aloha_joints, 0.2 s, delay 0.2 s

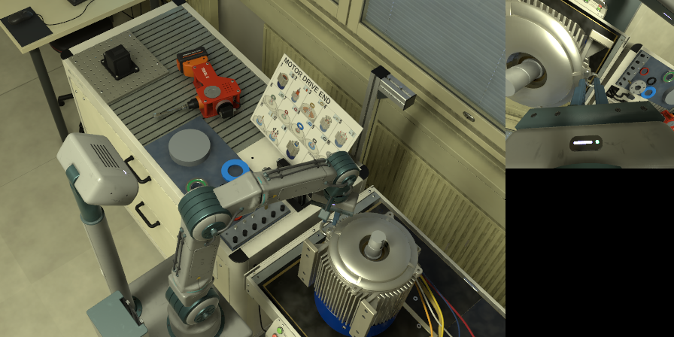R joints 2 3 -11 100 0 77 135, 455 -93 383, 0 -1 -100, -51 86 -1, 15. Torso joints 597. Base. Camera -273 -620 1798, 38 45 -81, 78 -63 2
[0.036, 0.047, -0.200, 1.742, 0.004, 1.349, 2.364, 0.14, 0.597, 0.000, 0.000, 0.000]

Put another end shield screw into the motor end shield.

[0.018, 0.043, -0.169, 1.749, 0.002, 1.345, 2.086, 0.14, 0.597, 0.000, 0.000, 0.000]
